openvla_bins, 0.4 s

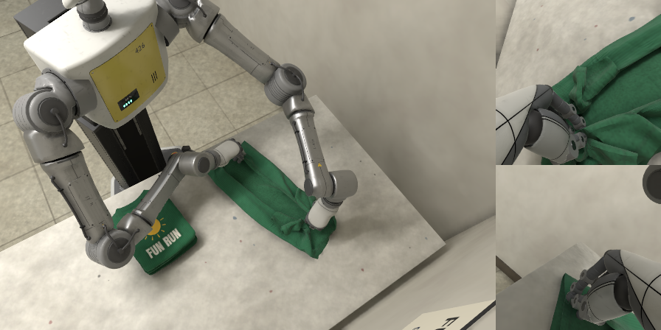R -51 -33 1302, 21 27 94, 74 -68 3, 0, tips 20 59 129, 28 63 137, 5 46 130, -11 52 132. L 229 169 1202, 18 15 97, 53 -85 4, 0, tips 19 -54 130, 27 -64 137, 5 -56 134, -12 -52 131. Base. Camera 1165, 3 -46 -89

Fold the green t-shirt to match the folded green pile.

125 131 127 128 128 128 15 123 94 144 132 149 136 129 140 133 128 134 128 125 130 127 128 128 128 20 124 161 144 131 107 137 129 115 133 128 120 128 128 128 128
